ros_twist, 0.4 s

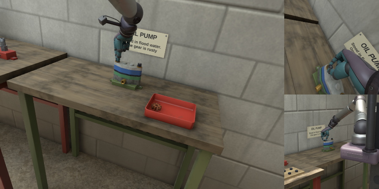R 584 -307 122, 0 0 -100, 90 44 0, 2, tips 15 36 124, 16 61 125, 7 44 66, -10 40 58, -21 40 53. Base. Camera -213 -498 389, 88 6 -47, 14 -98 14

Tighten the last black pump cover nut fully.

twist: {linear: {x: 0.000, y: 0.000, z: -0.001}, angular: {x: 0.01, y: 0.00, z: -0.80}}
gripper: {position: 0.000}
thumb: {thumb_x: 0.000, thumb_y: 0.000, thumb_z: 0.000}
index: {index_x: 0.000, index_y: 0.000, index_z: 0.000}
middle: {middle_x: 0.000, middle_y: 0.000, middle_z: -0.007}
ring: {ring_x: -0.002, ring_y: 0.003, ring_z: -0.003}
little: {little_x: -0.001, little_y: 0.001, little_z: -0.003}
cmd_vel: {linear: {x: 0.000, y: 0.000}, angular: {z: 0.000}}
